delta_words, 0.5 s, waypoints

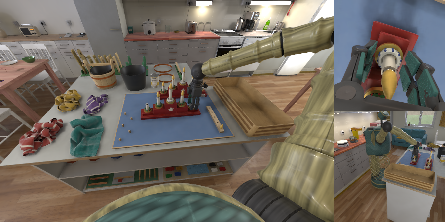R 174 516 622, 0 100 0, 12 0 -99, 54. Base. Head -20 43. Camera 592, 0 68 73, 100 0 0

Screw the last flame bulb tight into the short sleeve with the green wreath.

R up 50 tipaway 0 B500500500
